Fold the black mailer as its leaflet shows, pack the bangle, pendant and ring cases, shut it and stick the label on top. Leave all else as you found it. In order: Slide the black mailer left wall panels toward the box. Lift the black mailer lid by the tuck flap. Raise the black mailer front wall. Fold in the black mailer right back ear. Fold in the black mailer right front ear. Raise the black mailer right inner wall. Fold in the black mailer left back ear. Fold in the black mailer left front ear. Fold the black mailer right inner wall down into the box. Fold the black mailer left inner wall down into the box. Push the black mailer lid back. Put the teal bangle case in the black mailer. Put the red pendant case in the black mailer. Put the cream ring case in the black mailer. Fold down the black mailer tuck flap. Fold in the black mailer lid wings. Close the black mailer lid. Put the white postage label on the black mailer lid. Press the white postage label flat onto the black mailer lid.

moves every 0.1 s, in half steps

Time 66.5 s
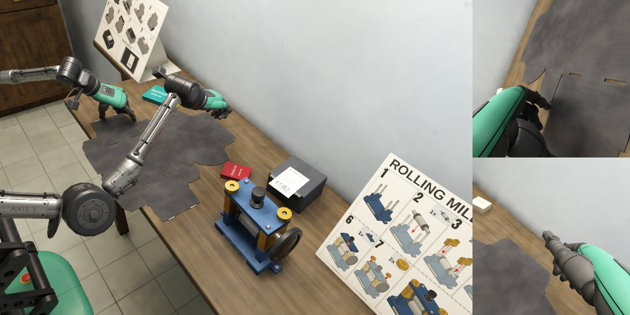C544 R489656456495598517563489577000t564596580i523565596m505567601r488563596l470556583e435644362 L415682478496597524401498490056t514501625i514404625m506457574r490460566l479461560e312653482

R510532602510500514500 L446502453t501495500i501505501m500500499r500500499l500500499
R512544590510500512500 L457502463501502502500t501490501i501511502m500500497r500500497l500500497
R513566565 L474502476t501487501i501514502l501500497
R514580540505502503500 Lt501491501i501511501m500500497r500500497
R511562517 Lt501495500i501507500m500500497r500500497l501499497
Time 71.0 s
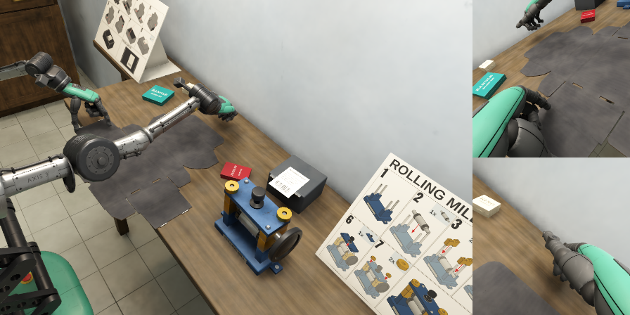C544 R494677479489598519556490582000t564596580i523565596m505567601r488563596l470556583e432635386 L399680467513595470404504472057t515502625i515404626m506456574r490459566l479461559e289661482

L497514497511500486500
L494504495517500480500t500499500
L494502495515500481500
L497504497
Lt500498500
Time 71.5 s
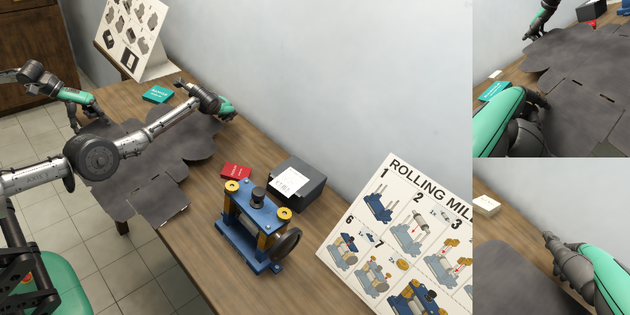C544 R494676479489598519556490582000t564596580i523565596m505567601r488563596l470556583e432634386 L399680467525595479406519473057t515502624i516404626m506456574r490459566l479461559e281660480

Li499502499
hold
R498502499
R489510491 Lt500497500
R482520482
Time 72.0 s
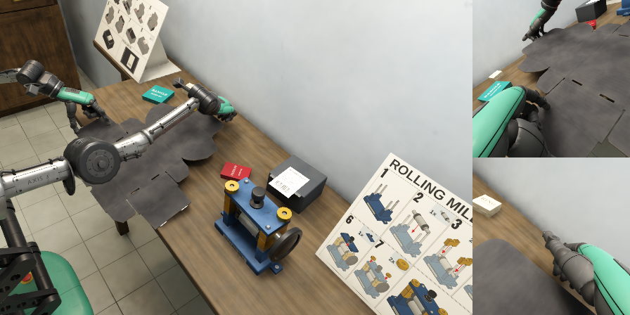C544 R493677479489598519556490582000t564596580i523565596m505567601r488563596l470556583e433638384 L399680467525595479405518473057t515502624i515405625m506456574r490459566l479461559e282660480

R477518478
R477508478 L502506499501500502500i500501501
R481502479502502501500 L502508501497500505500t500496501
R487496483503504503500 L505510503493500512500
R493490485506504505500 L506514505487498520500
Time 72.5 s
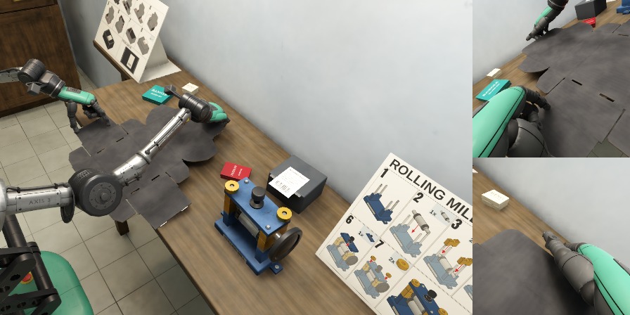C544 R488679474489597521558489581000t564596580i523565597m505567601r488563596l470556583e433652376 L399681467521595477405514473057t515502624i515405625m506456574r490459566l479461559e284661481

R500484487506504505500 L508518506483498528500
R504484486506504507500i500500499 L508520506480498531500
R503484491506504507500 L507522504481500529500
R503492495 L502520501489500520500t499498500
Lt499501500
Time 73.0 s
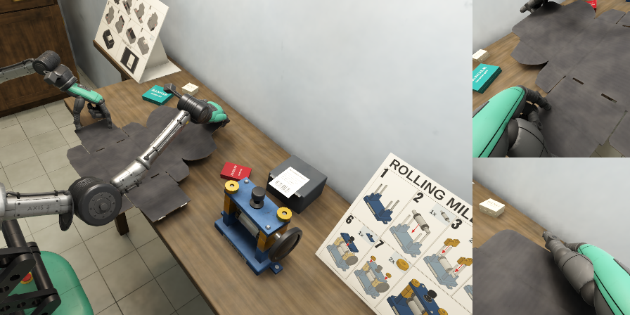C544 R488676471486596526561488579000t564596580i523566596m505567601r488563596l470556583e434654372 L400681468504594465404493472053t515499625i516406626m506456574r490459566l479461559e295662483

L499526498t500502500i498499500
hold
hold
Ri500499500 Li497498500
Li497498499
R506502505 Li497497499
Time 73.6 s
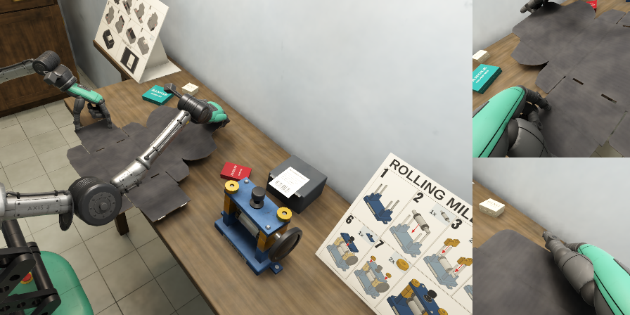C544 R488676471486596526561488579000t564596580i523565596m505567601r488563596l470556583e434654372 L400681468505594466404494472055t515501625i516407626m506456574r490459566l479461559e294662483

R506504505
Li497497499
Li497496499
Ri500500499
R502500501
R494472493504500499500e509504483 Li497496499
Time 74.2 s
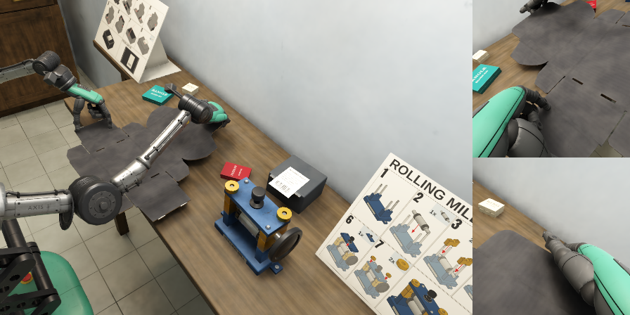C544 R488676471486596526560488579000t564596580i523565596m505567601r488563596l470556583e434654373 L400681468504594466404494472055t515501625i515406625m506456574r490459566l479461559e294662483

R480430481506498498500e521504460 Li497495499
R466404469509498495500e523506451
R457400461509498495500
R451408454508498493500
R446418445508496493500 Li497495499
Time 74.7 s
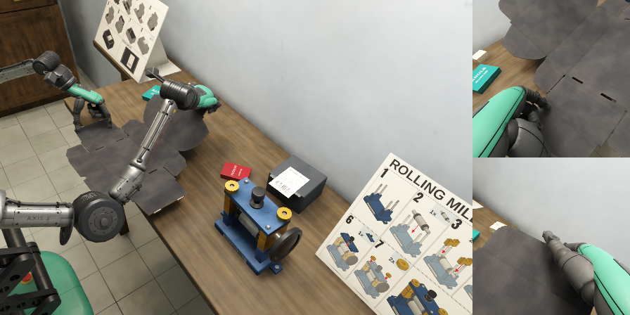C544 R479655463490594532559480578000t564596580i523566596m505567601r488563596l470556583e438656362 L400681468504594465404494472055t515501625i515406625m506456574r490459566l479461559e294662483

R442428438507490494500i500499500
R440436430503486497500 Li497495499
R436448425499480498500
R435458421496474501500 Li497494499
R432470420492468502500
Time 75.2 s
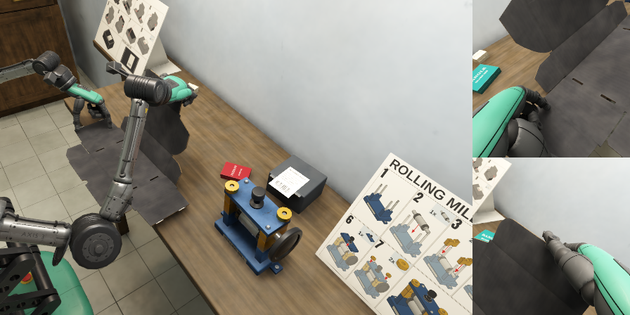C544 R462640445490594534547475584000t564596580i523566596m505567601r488563596l470556583e439660350 L400681467504594465404494472055t515501625i515406626m506456574r490459566l479461559e294662483

R433478422488466502500
R433492428485464500500
R435502436483462499500
R435514442482462497500 Li498494498
R435520444482462495500e509490460
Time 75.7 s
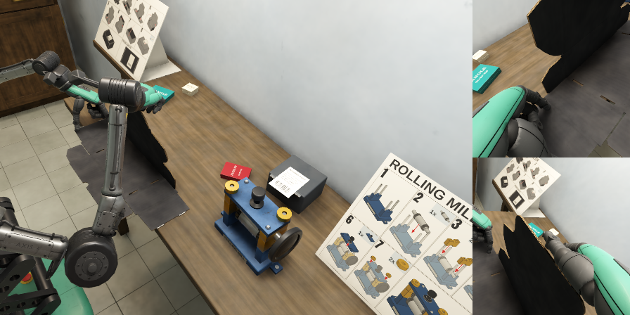C544 R444638426484597518520485597000t564596580i523565596m505567601r488563596l470556583e440660341 L400681467504594465404494472055t515501625i515405626m506456574r490459566l479461559e294662483

R435532444479462494500e510488449
R435544442479464492500e508484435
R437558442479466492500e499490435 Li497494499
R438564446479466492500e494500445
R448566457476468490500e497494463
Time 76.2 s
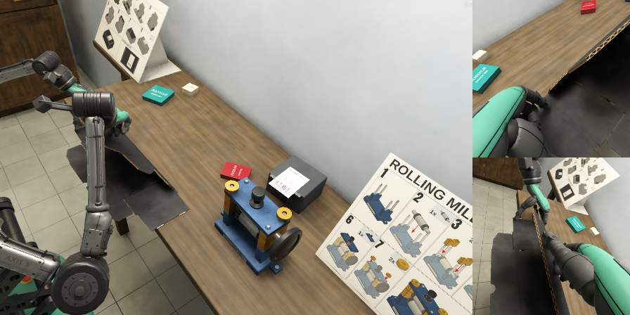C544 R427649410489599497489502599000t564596580i523565596m505567601r488563596l470556583e441658327 L400681467504594466404494472055t515501625i515405626m506456574r490459566l479461559e294662483

R459562475473472487500e507482481 Li497494498
R469558493471474486500e515470502
R476556503471476486500t501499500i500501500e517474522
R494526508486490494500e512482513
R514486506506508505500t500499500
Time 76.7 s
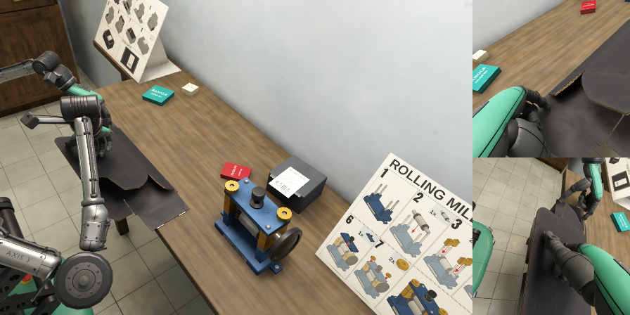C544 R420662406503597475471525593000t565596580i522565595m505567601r488563596l470556583e443653327 L400681467504594465404494472056t515501625i515405625m506456574r490459566l479461559e294662483

R529454508522520512500i500501501 Li498493499
R534446509525524513500
R541446519525524513500t500500501
R550446533522522512500t500500501
R559446549522522512500
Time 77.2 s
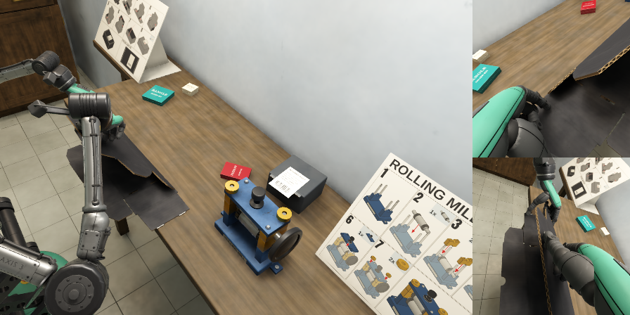C544 R428649410490599496488503599000t564596580i522566596m505567601r488563596l470556583e443651322 L400681467504594466404494472056t515501625i515405626m506456574r490459566l479461559e294662483

R566448560520522511500
R572456566517524509500 Li497493498
R575466569517524507500i500499500
R579476570516526504500e505502551 Li497493497
R582484572513526502500e503502551
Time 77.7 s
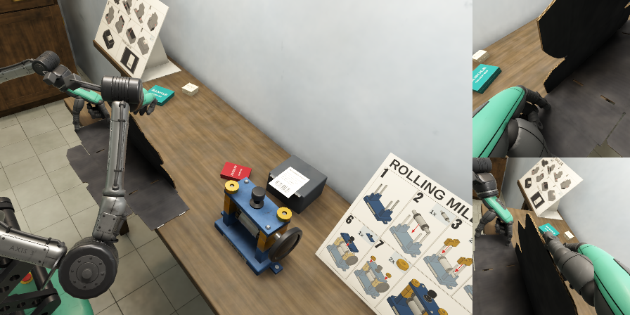C544 R445638426483598514508487599000t564596580i522565596m505567601r488563596l470556583e446650333 L400681467504594466404494472056t515501625i515405626m506456574r490459566l479461559e294662483

R583496573511526501500
R583504573510526499500
R582510572510524497500
R579514570509522495500
R578500566505520494500
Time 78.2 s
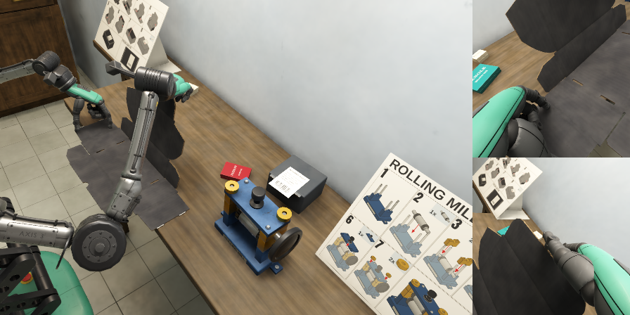C544 R464638444488596525528479594000t564596580i522565596m505567601r488563596l470556583e446648345 L400681467504594466404494472056t515501625i515405624m506456574r490459566l479461559e294662483

R575480561500516494500 Li497494499
R572454553495512491500 L495506506
R569442548493508492500 L491480511
R550450535494504493500 L491452517
R524474516 L490432516i501503501
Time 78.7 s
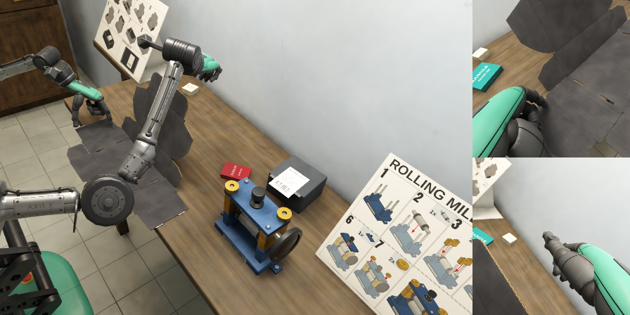C544 R482628456494597523536481591000t564596580i522565596m505567601r488563596l470556583e447634360 L399677469501593464405490472059t515501625i512399624m506456574r490459566l479461559e295661485

L490448507i502505502
L494476502i502505502
hold
Li501502500
R498500501
